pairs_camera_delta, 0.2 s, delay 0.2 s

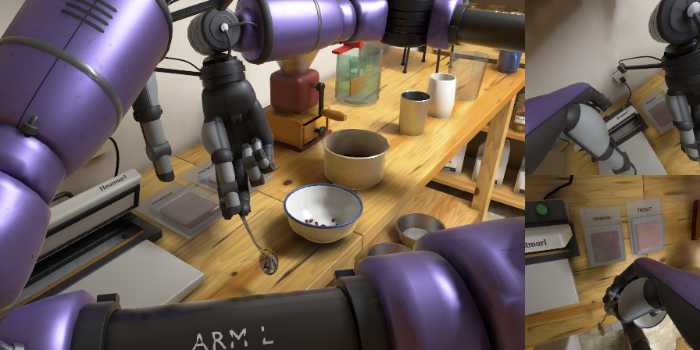R -55 60 921, 16 90 -41, 11 40 91, 0, tips 26 72 216, 41 87 217, 10 88 218, -18 75 98, -39 73 89. L -233 -40 810, 3 87 50, 77 30 -57, 168, tips 26 19 216, 37 -182 218, 7 -183 219, -22 -184 213, -49 -181 180. Camera 613, -3 -86 -50

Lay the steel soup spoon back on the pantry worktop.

R: position x=-8 y=+38 z=+10 rotation rx=-4.0 ry=+0.1 rz=-0.7 thumb thumb_x=-2 thumb_y=+18 thumb_z=-6 index index_x=-2 index_y=-6 index_z=-3 middle middle_x=+0 middle_y=-12 middle_z=-7 ring ring_x=+0 ring_y=+0 ring_z=+0 little little_x=+1 little_y=+0 little_z=+0 | L: position x=+0 y=+0 z=+0 rotation rx=+0.0 ry=+0.1 rz=-0.1
